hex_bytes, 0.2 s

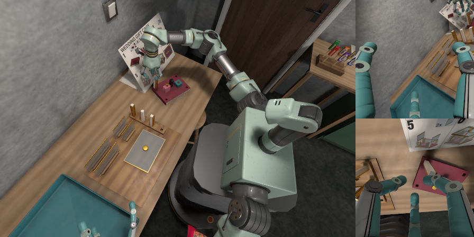R -46 749 685, 0 100 0, 89 -1 46, 36, tips 0 -26 147, 23 13 147, -23 13 147. L -131 606 -4, -49 7 87, 87 10 48, 142, tips 0 82 147, 71 -41 147, -71 -41 147. Camera 928, 11 86 49, 99 -13 0

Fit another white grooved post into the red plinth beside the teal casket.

72F6F07D47F37F09A9BE0800800800800800800800800800800800800800800800000800800800800800800800800800
